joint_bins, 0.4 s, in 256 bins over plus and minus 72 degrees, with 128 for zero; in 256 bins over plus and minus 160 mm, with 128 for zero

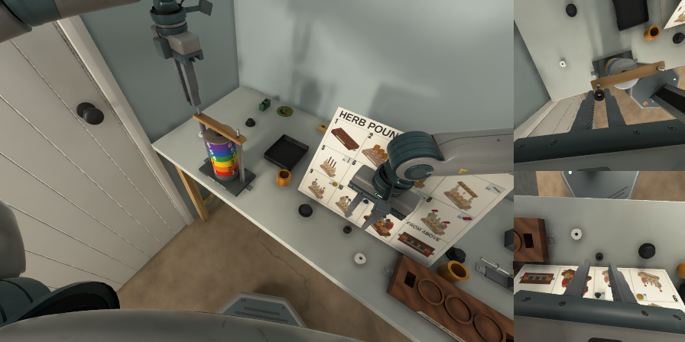R joints 99 50 -116 138 -101 73 -56, 415 -231 90, 0 0 -100, 59 81 0, 39. L joints 109 44 -98 99 -76 93 16, 611 260 294, 0 0 -100, -61 -79 0, 21. Torso joints 707. Base. Head 8 52. Camera 129 11 625, 61 9 -79, 14 -99 0

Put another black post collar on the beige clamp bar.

117 126 124 123 115 124 119 78 127 127 125 128 127 125 128 30 128 128 128 128 128 128
